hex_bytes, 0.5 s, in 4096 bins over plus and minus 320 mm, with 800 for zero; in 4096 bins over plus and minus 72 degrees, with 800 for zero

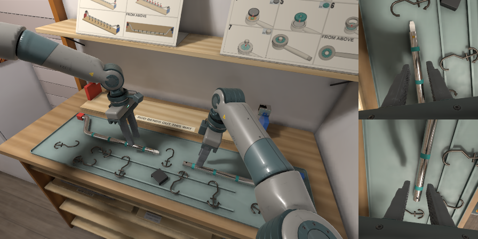R 97 534 445, -17 98 5, -29 0 -96, 34. L -161 534 537, 16 99 -5, -29 0 -96, 34. Base. Camera 599, 2 63 78, 100 -3 0

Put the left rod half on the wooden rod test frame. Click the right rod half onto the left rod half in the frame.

7F57FE7FF800800800BB37F67FE7FF800800800BB18017F87E5
